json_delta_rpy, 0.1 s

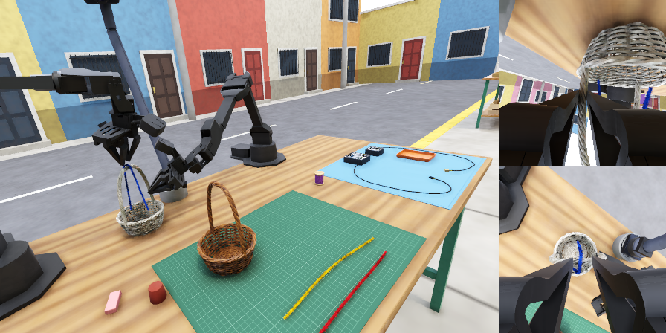R 102 -167 213, -31 0 -95, -46 87 15, 23. L 75 -110 94, -53 -72 -44, 83 -55 -10, 9. Camera 770 -407 390, -64 69 -35, 76 65 -10

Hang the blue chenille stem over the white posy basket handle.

{"right": {"position": {"x": 3.6, "y": 1.6, "z": 12.4}, "rotation": {"roll": 0.2, "pitch": -0.1, "yaw": 0.0}, "grip": 0.47}, "left": {"rotation": {"roll": -0.2, "pitch": -0.1, "yaw": 0.0}, "grip": 0.11}}
